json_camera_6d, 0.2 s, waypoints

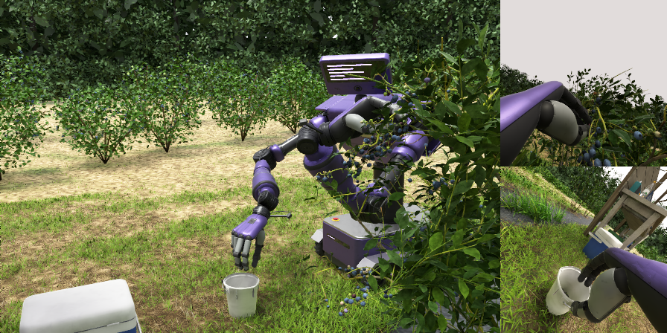R -5 470 2157, -10 99 3, -58 -3 -82, 60, tips 26 39 218, 42 125 220, 11 125 219, -17 70 115, -37 68 104. L 479 -141 1456, 63 30 -72, -59 79 -18, 1, tips 25 -67 217, 37 -96 220, 7 -93 218, -22 -90 213, -48 -93 191. Camera 1123, -2 -98 -20
{"right": {"position": [-0.005, 0.470, 2.157], "rotation": [0.810, 0.100, -0.578, -0.578, -0.031, -0.815], "gripper": 0.060, "thumb": [0.026, 0.039, 0.218], "index": [0.042, 0.125, 0.220], "middle": [0.011, 0.125, 0.219], "ring": [-0.017, 0.070, 0.115], "little": [-0.037, 0.068, 0.104]}, "left": {"position": [0.479, -0.141, 1.456], "rotation": [-0.508, -0.536, -0.674, -0.588, 0.788, -0.184], "gripper": 0.001, "thumb": [0.025, -0.067, 0.217], "index": [0.037, -0.096, 0.220], "middle": [0.007, -0.093, 0.218], "ring": [-0.022, -0.090, 0.213], "little": [-0.048, -0.093, 0.191]}}

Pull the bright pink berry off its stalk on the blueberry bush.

{"right": {"position": [-0.005, 0.470, 2.157], "rotation": [0.810, 0.100, -0.578, -0.578, -0.031, -0.815], "gripper": 0.060, "thumb": [0.027, 0.039, 0.218], "index": [0.041, 0.125, 0.220], "middle": [0.011, 0.125, 0.219], "ring": [-0.017, 0.071, 0.116], "little": [-0.036, 0.068, 0.105]}, "left": {"position": [0.479, -0.141, 1.456], "rotation": [-0.508, -0.536, -0.674, -0.588, 0.788, -0.184], "gripper": 0.004, "thumb": [0.025, -0.065, 0.217], "index": [0.037, -0.098, 0.220], "middle": [0.007, -0.095, 0.218], "ring": [-0.022, -0.092, 0.213], "little": [-0.048, -0.095, 0.191]}}
